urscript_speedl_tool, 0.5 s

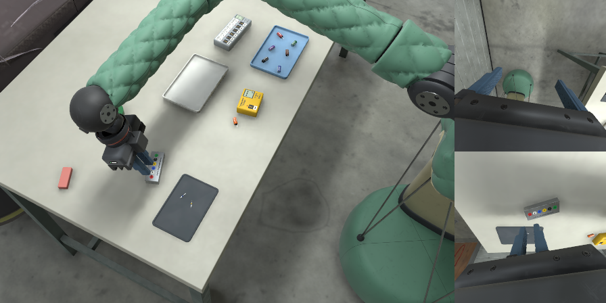R -182 847 474, 33 94 -6, 17 0 98, 16. L 278 686 -1, 0 100 0, -80 0 59, 110. Camera 922, 0 86 52, 100 0 0

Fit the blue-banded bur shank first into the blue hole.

speedl(in_tool([-0.045, -0.007, -0.016, 0.16, 0.59, 0.95]), a=5) # right
rq_move(219) # right
speedl(in_tool([0.002, 0.001, 0.001, 0.00, 0.00, 0.00]), a=5) # left
rq_move(0) # left
